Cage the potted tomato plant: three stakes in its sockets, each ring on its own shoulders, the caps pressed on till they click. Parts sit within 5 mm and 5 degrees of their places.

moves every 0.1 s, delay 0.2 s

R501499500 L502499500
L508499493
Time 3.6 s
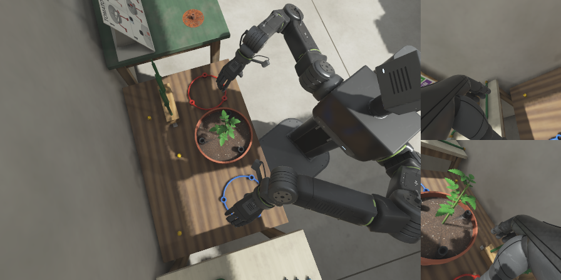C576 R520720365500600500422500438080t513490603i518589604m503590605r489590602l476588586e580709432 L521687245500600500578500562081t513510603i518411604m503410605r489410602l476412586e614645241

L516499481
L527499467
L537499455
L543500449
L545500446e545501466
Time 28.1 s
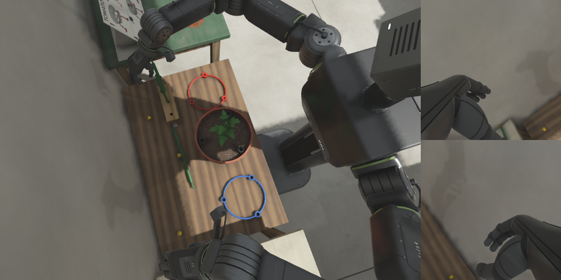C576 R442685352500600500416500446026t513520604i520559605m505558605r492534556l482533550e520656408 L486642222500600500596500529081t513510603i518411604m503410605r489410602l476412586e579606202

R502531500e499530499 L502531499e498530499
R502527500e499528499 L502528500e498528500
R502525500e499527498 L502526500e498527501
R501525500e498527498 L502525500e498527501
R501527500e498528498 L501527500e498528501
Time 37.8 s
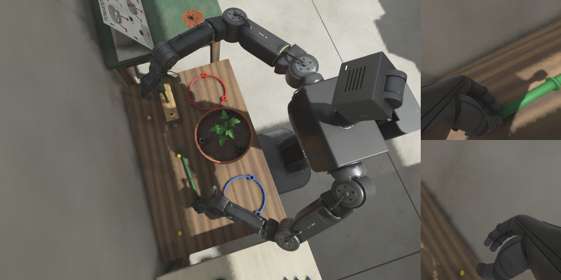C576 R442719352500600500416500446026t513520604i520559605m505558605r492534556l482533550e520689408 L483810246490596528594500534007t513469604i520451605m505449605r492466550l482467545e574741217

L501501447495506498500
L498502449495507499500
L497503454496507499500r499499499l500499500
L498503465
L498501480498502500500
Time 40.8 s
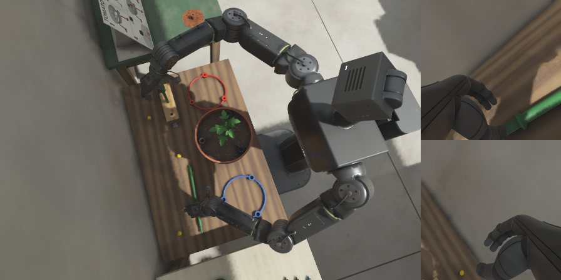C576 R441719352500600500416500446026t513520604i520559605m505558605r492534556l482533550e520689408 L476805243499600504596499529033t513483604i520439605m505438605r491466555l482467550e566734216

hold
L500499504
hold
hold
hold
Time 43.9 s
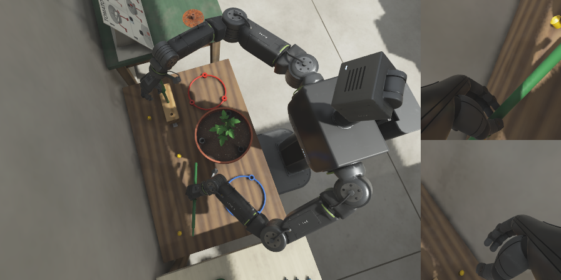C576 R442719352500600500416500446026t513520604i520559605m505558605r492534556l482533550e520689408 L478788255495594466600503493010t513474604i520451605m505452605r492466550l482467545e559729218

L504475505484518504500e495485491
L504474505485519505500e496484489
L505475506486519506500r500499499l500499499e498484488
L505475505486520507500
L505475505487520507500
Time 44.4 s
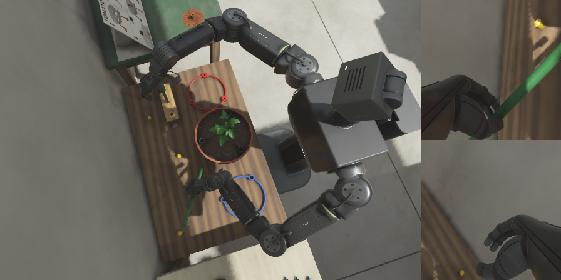C576 R442719352500600500416500446026t513520604i520559605m505558605r492534556l482533550e520689408 L479778257479583449594503467010t513474604i520451605m505452605r492465548l482467544e557723215

L505475504487520507500
L505474504488520508500
L505474504489520508500
L505474505490520509500
L505475504491521509500
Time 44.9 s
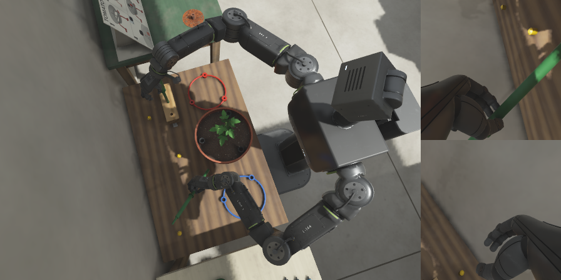C576 R442719352500600500416500446026t513520604i520559605m505558605r492534556l482533550e520689408 L480767259456570444581504441010t513474604i520451605m505452605r492465548l482466543e558718209

L505475504491521510500
L505476504492521510500
L505475504493521511500e511483483
L505476504494521511500
L505476504495522511500
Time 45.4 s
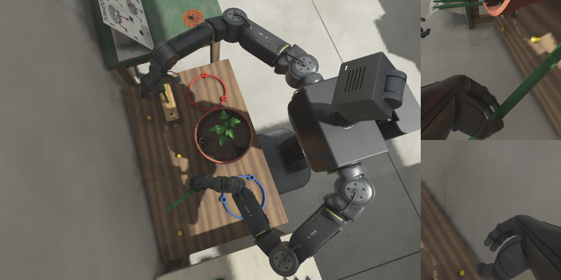C576 R442719352500600500416500446026t513520604i520559605m505558605r492534556l482533550e520689408 L481757261432555452560504420010t513474604i520451605m505452605r492465548l482466543e561712202

L505477503495522511500
L505476503496522511500
L504477503497522511500
L504477503497522512500
L504477503497522512500
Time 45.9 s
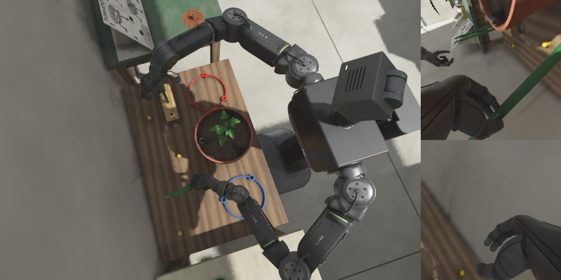C576 R442719352500600500416500446026t513520604i520559605m505558605r492534556l482533550e520689408 L481747264413540472532505405010t513474604i520451605m505452605r492465548l482466543e567706196

L504477503497522512500
L503477503497522511500
L503477503497522511500t500483494i498508497m500510495r500499499l500499500
L503479502497520510500
L503482502498517509500
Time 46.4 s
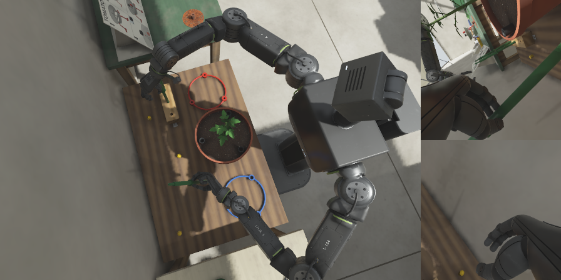C576 R442719352500600500416500446026t513520604i520559605m505558605r492534556l482533550e520689408 L482737266403525500501504400010t513474604i520451605m505452605r492465548l482466543e574706191

L502488500498512507500
hold
L501496500
hold
hold
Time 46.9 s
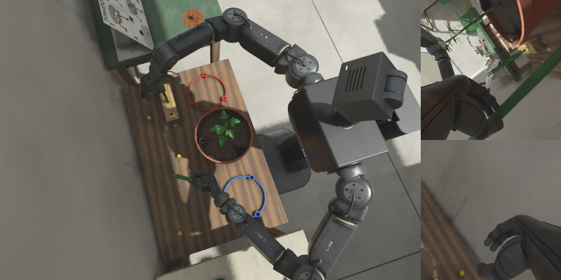C576 R442719352500600500416500446026t513520604i520559605m505558605r492534556l482533550e520689408 L483731267403516518482500402010t513474604i520451605m506452605r492464547l482465543e578710191

hold
L501496501501504502500
L501493501502509503500
L501490502503516505500
L501487501504520507500
L501486502504522509500
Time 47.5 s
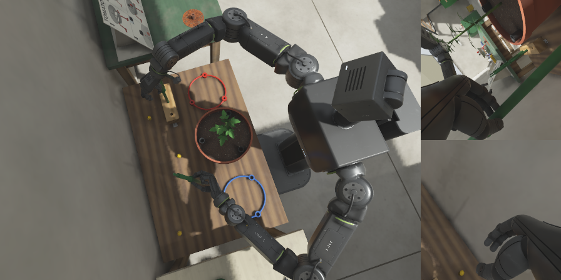C576 R442719352500600500416500446026t513520604i520559605m505558605r492534556l482533550e520689408 L483730268403514522478500402010t513474604i520451605m506452605r492464547l482465543e578712192

L501485502504523509500
L500485504504523509500
L501484505505524509500
L502485509505524509500
L504485515504523509500
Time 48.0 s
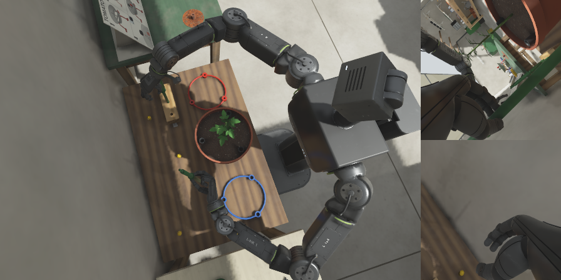C576 R442719352500600500416500446026t513520604i520559605m505558605r492534556l482533550e520689408 L483725270413503550450501413009t513474604i520451605m506452605r492464547l482465543e576720196

L509488532503518507500
L514492548502512504500
L516495562501506502500
L515497569
L513498572
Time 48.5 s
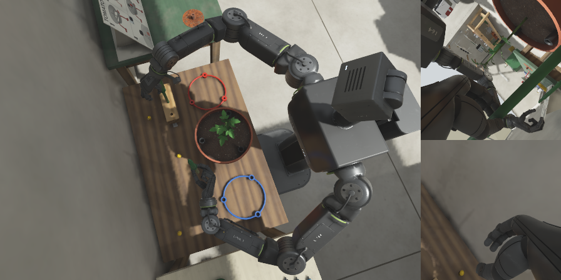C576 R441719352500600500416500446026t513520604i520559605m505558605r492534556l482533550e520689408 L485720280431491572428499431009t513474604i520451605m506452605r492464547l482465543e567722204

L510500571
L504507562
L499513549
L497513530
L498508515
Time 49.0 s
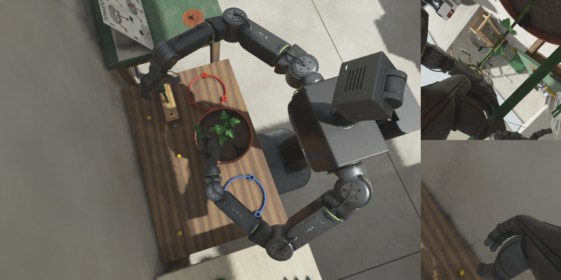C576 R442719352500600500416500446026t513520604i520559605m505558605r492534556l482533550e520689408 L489719308433490574426498433009t513474604i520451605m506452605r492464547l482465543e559725214

hold
hold
hold
hold
L502503498500505500500
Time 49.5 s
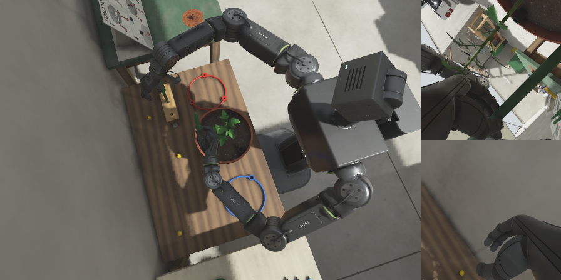C576 R442719352500600500416500446026t513520604i520559605m505558605r492534556l482533550e520689408 L488723315433490574426498433009t513474604i520451605m506452605r492464547l482465543e556727219

L502507498500511501500
L502513497500516501500
L501518498500518501500
L501522497500517500500
L501522498500515500500
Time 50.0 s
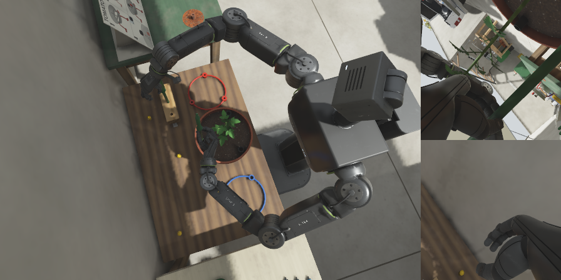C576 R442719352500600500416500446026t513520604i520559605m505558605r492534556l482533550e520689408 L489726315442490581419498442009t513474604i520451605m506452605r492464547l482465543e555727221

L501516498500510500500
L501508499
hold
hold
hold
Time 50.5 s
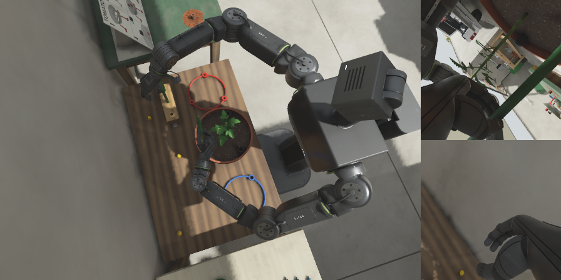C576 R441719352500600500416500446026t513520604i520559605m505558605r492534556l482533550e520689408 L489733315456490589410498456009t513474604i520451605m506452605r492464547l482465543e551727228

L501511499
L501523499
L501532499
L501532499
L501525499
L501515499t500487496i499505498m499508496
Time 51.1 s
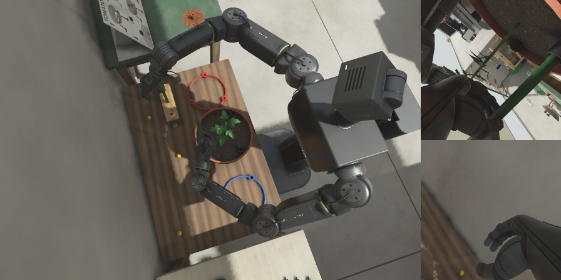C576 R442719352500600500416500446026t513520604i520559605m505558605r492534556l482533550e520689408 L489740315456490589410498456009t513474604i520451605m506452605r492464547l482465543e551729230

L501508499t500496499i500502500m500503499
Lt500501500i500499500m500499500
Lt500501500i500499500
Lt500501500i500498500m500498500
L501500499t500502500i500497500m500498500
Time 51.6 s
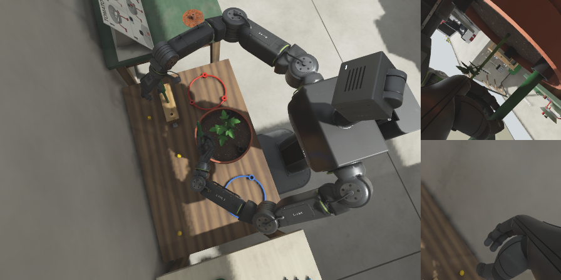C576 R442719352500600500416500446026t513520604i520559605m505558605r492534556l482533550e520689408 L489746315456490589410498456012t513476604i520450605m506451606r492464547l482465543e552731233

Lt500505500i500494500m500493500r500501501l500500501
Lt500508500i500491500m500489500
Lt500505500i500492500r500502505l500502504
Lr500501504l501503504
Ll501501504
Li500499500r500500502l501500503
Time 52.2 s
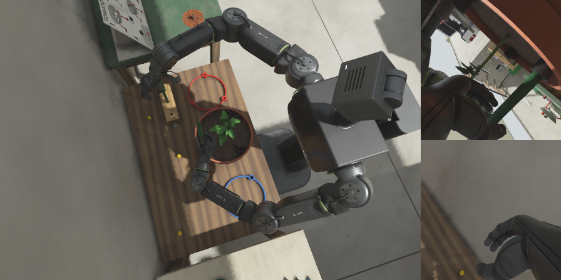C576 R442719352500600500416500446026t513520604i520559605m505558605r492534556l482533550e520689408 L489746314456490589410498456029t513482605i520441605m506440606r492465549l481466544e552731233

hold
Lr500500502
L503499497499500500500l500500501
L508497487495500497500r500500502
L513494474490500494500
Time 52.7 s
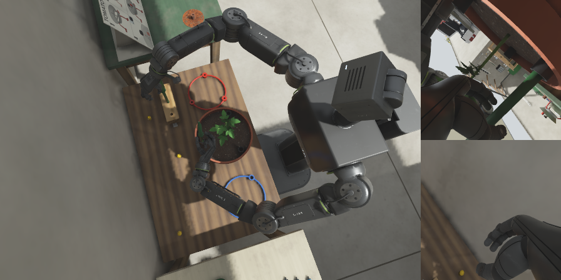C576 R442719352500600500416500446026t513520604i520559605m505558605r492534556l482533550e520689408 L489746314456490589410498456032t513483604i520439605m506438606r492466553l482467549e552731233

L515490463486498491500
L513487458483495488500
L505483460483492487500
L496481465484488486500
L489480471485486486500
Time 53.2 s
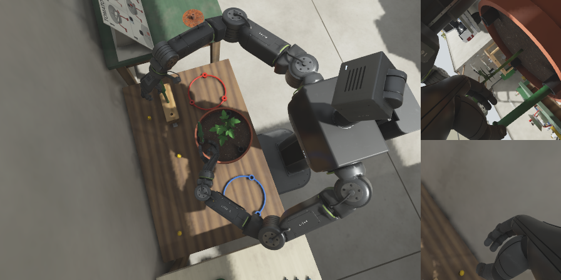C576 R442719352500600500416500446026t513520604i520559605m505558605r492534556l482533550e520689408 L493744303453509588412500453032t513483604i520439605m506438606r492466555l482467550e555727220

L484479474485484487500
L482478475486484487500
L482478476486483487500
L481478476486483487500
L481479477486483487500
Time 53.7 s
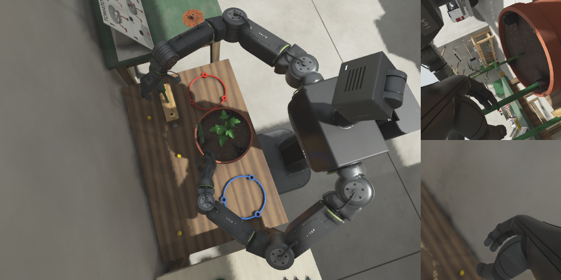C576 R442719352500600500416500446026t513520604i520559605m505558605r492534556l482533550e520689408 L487738292442535574422504437032t513483604i520439605m506438606r492466555l482467550e557714208

L483480479487483486500
L485481482488484485500
L488483486490484484500
L489485488491484483500
L491486490493483482500
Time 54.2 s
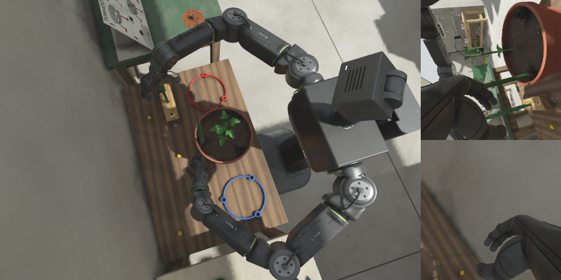C576 R442719352500600500416500446026t513520604i520559605m505558605r492534556l482533550e520689408 L479730282437561548442504419032t513483604i520439605m506438606r492466555l482467550e554699204

L492487491494483481500
L493488492494483481500
L494489494495484481500
L494489494495484481500
L494489495496483481500
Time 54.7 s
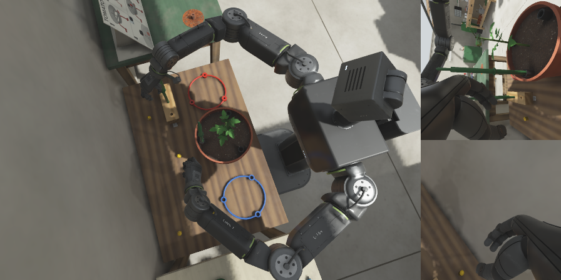C576 R442719352500600500416500446026t513520604i520559605m505558605r492534556l482533550e520689408 L475725278447580528463508407032t513483604i520439605m506438606r492466555l482467550e551686206

L494490494496483481500
L494490494496483481500
L495490494496484481500
L495490493496484481500
L496491491496483481500
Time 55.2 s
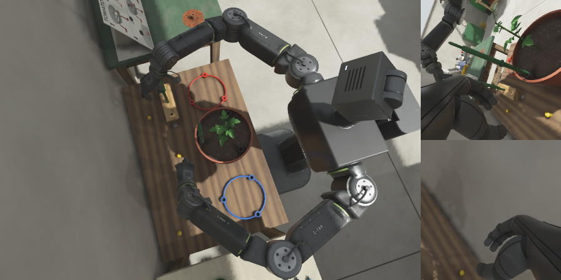C576 R442719352500600500416500446026t513520604i520559605m505558605r492534556l482533550e520689408 L473722275466593512488509401032t513483604i520439605m506438606r492466555l482467550e548677210

L496491489496483481500
L497491485496482482500
L500492479497482483500
L507494464498483487500
L514496448499485492500
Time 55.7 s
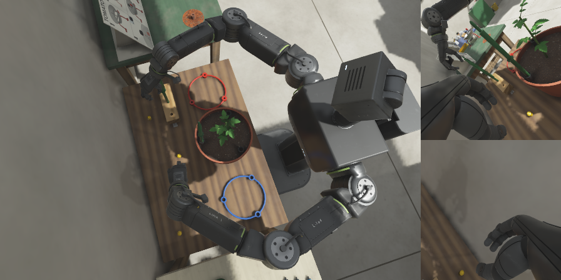C576 R442719352500600500416500446026t513520604i520559605m505558605r492534556l482533550e520689408 L471719270490600502514503401032t513483604i520439605m506438606r492466555l482467550e544671217

L519497435499486496500e529493465
L522498430500487498500e534494462
L524499428500487499500
L524499429500488500500
L524499429500488500500
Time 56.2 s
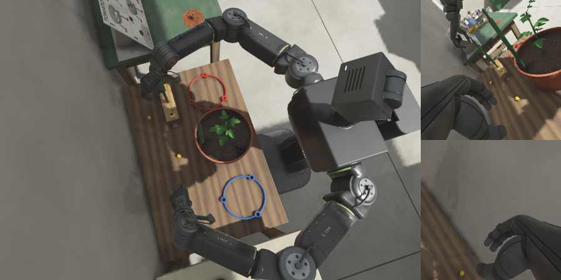C576 R442719352500600500416500446026t513520604i520559605m505558605r492534556l482533550e520689408 L477718248500600500535500406032t513483604i520439605m506438606r492466555l482467550e553668207

L523500430500488500500
L521500437500489499500
L518500448499491499500
L512499467
L506499483499497500500
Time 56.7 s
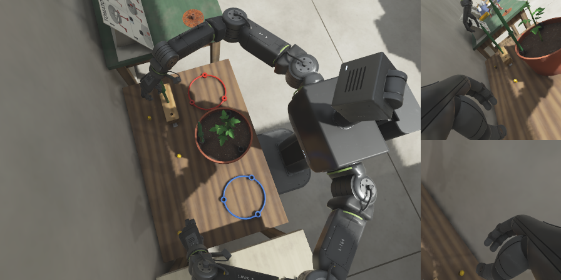C576 R442719352500600500416500446026t513520604i520559605m505558605r492534556l482533550e520689408 L486718221500600501550501413032t513483604i520439605m506438606r492466555l482467550e568668194

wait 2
L501499500500500500500
hold
R502497500 L502498501
R502493500e499494499 L502493501e498494501
R501485500e499487498 L502486501e498486501
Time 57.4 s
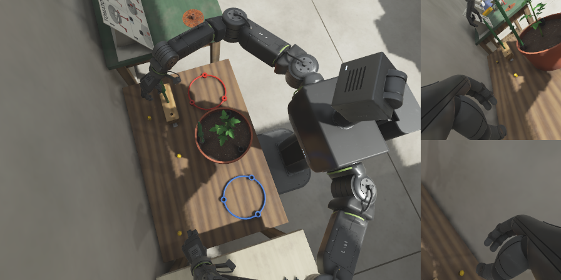C576 R442719352500600500416500446026t513520604i520559605m505558605r492534556l482533550e520689408 L488718214500600500553500415032t513483604i520439605m506438606r492466555l482467550e572669191

R501477500e499478498 L501478500e498477501
R501470500e498472498 L501470500e498472502
R502466500e498471498 L501465500e498471502
R502467500e498472498 L502466500e498472502
R501472500e498476498 L501472500e498475501
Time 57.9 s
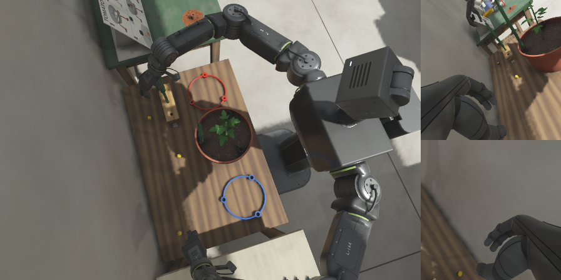C576 R442713352500600500416500446026t513520604i520559605m505558605r492534556l482533550e520683408 L488712214500600500553500415032t513483604i520439605m506438606r492466555l482467550e572663191

R501472500e498474498 L501473500e498474501
R501472500e498473498 L501473500e497473501
R501472500e499472498 L501472500e498472501
R502471500e499471499 L502471501e498472501
R502471500e499472498 L502471501e498473501
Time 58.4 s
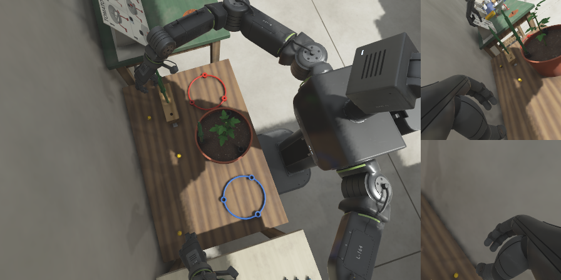C576 R442700352500600500416500446026t513520604i520559605m505558605r492534556l482533550e520672408 L488699214500600500553500415032t513483604i520439605m506438606r492466555l482467550e572651191

R502471500e499473498 L502472500e498473501
R501472500e498473498 L501472500e498473501
R501473500e499472498 L501473500e497473501
R501477500e499473499 L501477500e497474501
R501484500e499480499 L502484500e497480501
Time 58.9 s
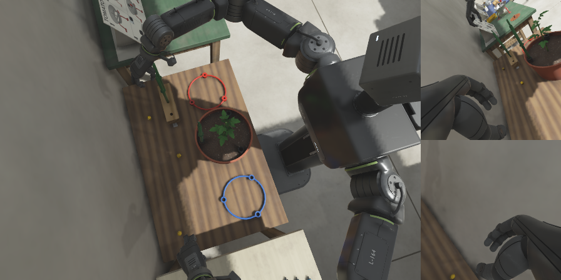C576 R442689352500600500416500446026t513520604i520559605m505558605r492534556l482533550e520661408 L488688214500600500553500415032t513483604i520439605m506438606r492466555l482467550e572640191

Le498489501
hold
L501498500
hold
R502498500
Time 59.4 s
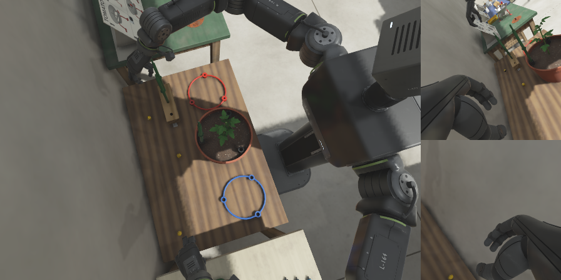C576 R442683352500600500416500446026t513520604i520559605m505558605r492534556l482533550e520653408 L488682215500600500553500415032t513483604i520439605m506438606r492466555l482467550e572633191

hold
hold
B497493500
B492481500
B486467500
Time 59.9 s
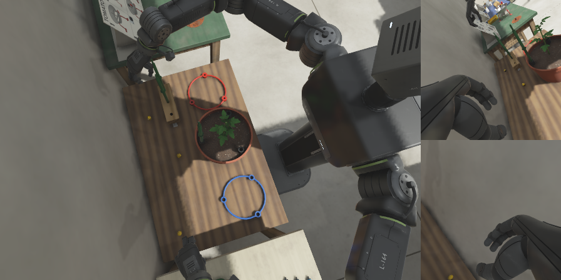C576 R442683352500600500416500446026t513520604i520559605m505558605r492534556l482533550e520653408 L488682215500600500553500415032t513483604i520439605m506438606r492466555l482467550e572632191

B482456500
B478449500
B477447500
B478449500
B482456500
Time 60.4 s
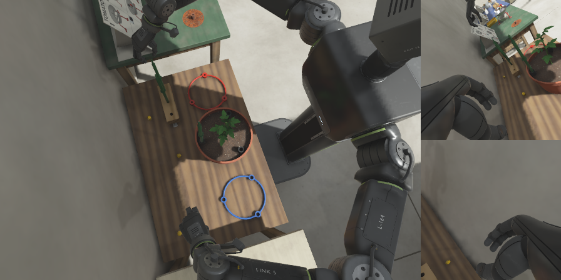C576 R444683375500600500416500447026t513520604i520559605m505558605r492534556l482533550e523653428 L490682238500600500553500415032t513483604i520439605m506438606r492466555l482467550e574632211

B486467500
B492481500
hold
hold
hold
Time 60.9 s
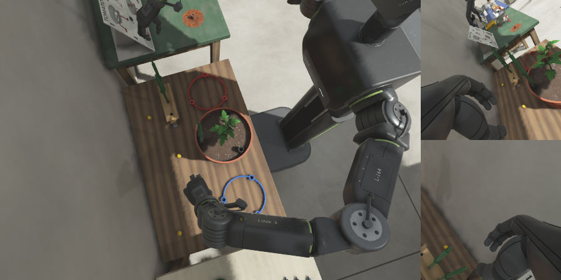C576 R446683395500600499416500447026t513520604i520559605m505558605r492534556l482533550e524653450 L492682258500600499553500415032t513483604i520439605m506438606r492466555l482467550e576633233

hold
hold
hold
hold
hold
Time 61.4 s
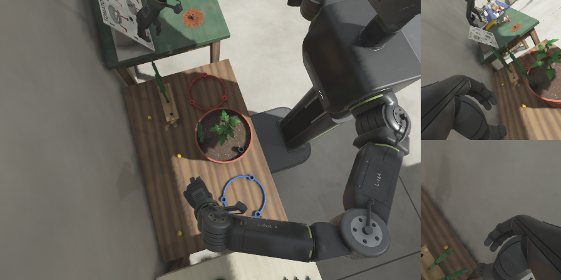C576 R446683393500600500416500446026t513520604i520559605m505558605r492534556l482533550e524653450 L492682256500600500553500415032t513483604i520439605m506438606r492466555l482467550e576632233

hold
R497511491500495500500
R494525484500489500500
R491543478500484500500
R490556475500481500500
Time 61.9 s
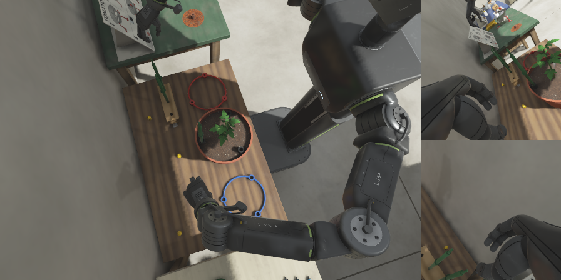C576 R445685392500600500417500444026t513520604i520559605m505558605r492534556l482533550e524653450 L492682256500600500553500415032t513483604i520439605m506438606r492466555l482467550e576632233

R489562473500481501500
R488564472500481501500
R491559477500485501500
R495551484500490501500
R498534492
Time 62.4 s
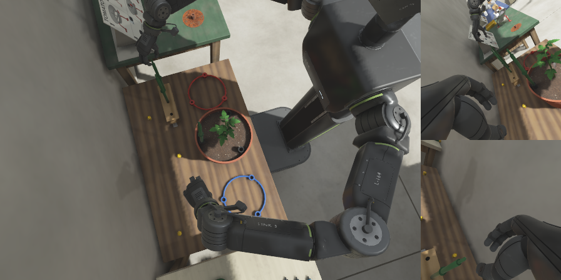C576 R440707382501600500434501425026t513520604i520559605m505558605r492534556l482533550e518662440 L492682256500600500553500415032t513483604i520439605m506438606r492466555l482467550e576632233

R500518497
hold
hold
hold
hold
